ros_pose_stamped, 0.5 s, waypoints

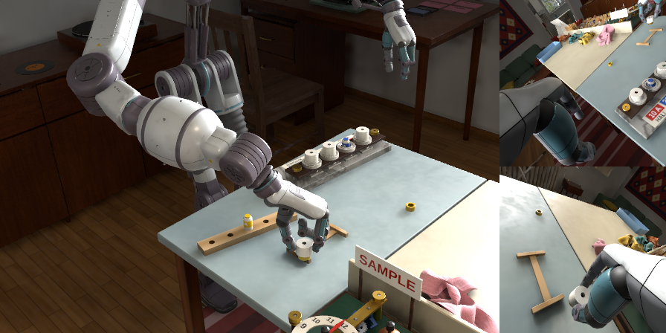R 786 -403 852, 0 -1 -100, 79 62 0, 17, tips 21 30 153, 23 81 155, 9 55 79. L 536 278 982, -1 -1 -100, -94 35 0, 32, tips 21 -21 153, 22 -94 154, 9 -54 92. Base. Camera 1504 -1176 1673, -65 57 -51, 68 73 -6
right_pose: {position: {x: 0.7858, y: -0.4025, z: 0.8521}, orientation: {x: 0.437, y: 0.899, z: -0.002, w: 0.003}}
right_gripper: {position: 0.0175}
right_thumb: {thumb_x: 0.0212, thumb_y: 0.0297, thumb_z: 0.1530}
right_index: {index_x: 0.0234, index_y: 0.0807, index_z: 0.1550}
right_middle: {middle_x: 0.0091, middle_y: 0.0545, middle_z: 0.0794}
left_pose: {position: {x: 0.5357, y: 0.2776, z: 0.9821}, orientation: {x: 0.571, y: -0.821, z: 0.003, w: 0.005}}
left_gripper: {position: 0.0325}
left_thumb: {thumb_x: 0.0215, thumb_y: -0.0215, thumb_z: 0.1531}
left_index: {index_x: 0.0217, index_y: -0.0945, index_z: 0.1545}
left_middle: {middle_x: 0.0089, middle_y: -0.0542, middle_z: 0.0925}
base: {forward: 0.0000, left: 0.0000, turn_left: 0.000}

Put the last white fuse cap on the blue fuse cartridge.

right_pose: {position: {x: 0.7286, y: -0.2970, z: 0.8722}, orientation: {x: 0.496, y: 0.869, z: 0.002, w: -0.001}}
right_gripper: {position: 0.0025}
right_thumb: {thumb_x: 0.0226, thumb_y: 0.0444, thumb_z: 0.1500}
right_index: {index_x: 0.0254, index_y: 0.0670, index_z: 0.1516}
right_middle: {middle_x: 0.0091, middle_y: 0.0555, middle_z: 0.0787}
left_pose: {position: {x: 0.5358, y: 0.2777, z: 0.9821}, orientation: {x: 0.571, y: -0.821, z: 0.002, w: 0.005}}
left_gripper: {position: 0.0327}
left_thumb: {thumb_x: 0.0212, thumb_y: -0.0212, thumb_z: 0.1532}
left_index: {index_x: 0.0218, index_y: -0.0950, index_z: 0.1544}
left_middle: {middle_x: 0.0089, middle_y: -0.0540, middle_z: 0.0916}
base: {forward: 0.0002, left: 0.0002, turn_left: 0.000}
